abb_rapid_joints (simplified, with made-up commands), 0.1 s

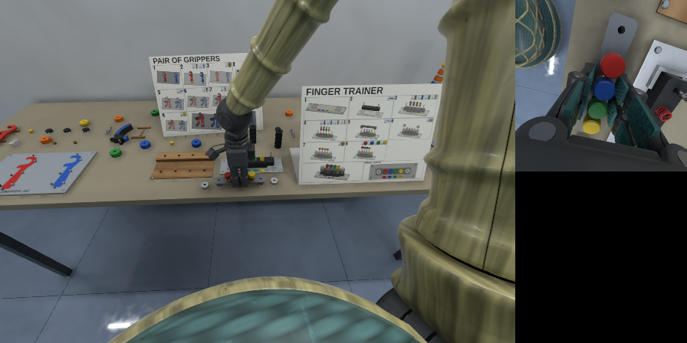R joints 151 9 22 127 -34 -32 150, 564 -99 26, 0 1 -100, 97 -25 0, 27. Torso joints 422. Base. Head -17 46. Camera 127 -24 512, 66 -20 -72, -29 -96 0
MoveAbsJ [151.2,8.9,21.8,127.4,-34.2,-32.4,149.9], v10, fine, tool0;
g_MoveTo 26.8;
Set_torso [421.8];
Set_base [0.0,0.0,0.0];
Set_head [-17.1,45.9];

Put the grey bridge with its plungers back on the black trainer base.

MoveAbsJ [152.1,9.4,22.1,127.3,-33.6,-33.6,149.4], v40, fine, tool0;
g_MoveTo 23.3;
Set_base [-0.2,0.0,0.0];
